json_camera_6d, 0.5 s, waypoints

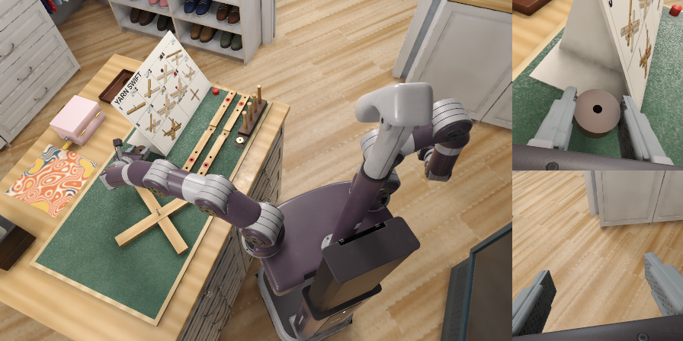R 630 -99 1269, 33 -45 83, 94 23 -25, 94. L -445 -78 1365, 12 -46 88, 99 10 -9, 44. Base. Camera 1214, -3 -51 -86
{"right": {"position": [0.630, -0.099, 1.269], "rotation": [0.077, -0.866, -0.494, 0.940, 0.228, -0.253], "gripper": 0.094}, "left": {"position": [-0.445, -0.078, 1.365], "rotation": [0.051, -0.884, -0.465, 0.991, 0.102, -0.086], "gripper": 0.044}, "base": [0.000, 0.000, 0.000]}

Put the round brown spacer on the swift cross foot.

{"right": {"position": [0.631, -0.099, 1.269], "rotation": [0.078, -0.865, -0.495, 0.941, 0.228, -0.252], "gripper": 0.094}, "left": {"position": [-0.367, -0.052, 1.236], "rotation": [0.052, -0.885, -0.463, 0.990, 0.106, -0.091], "gripper": 0.034}, "base": [0.000, 0.000, 0.000]}
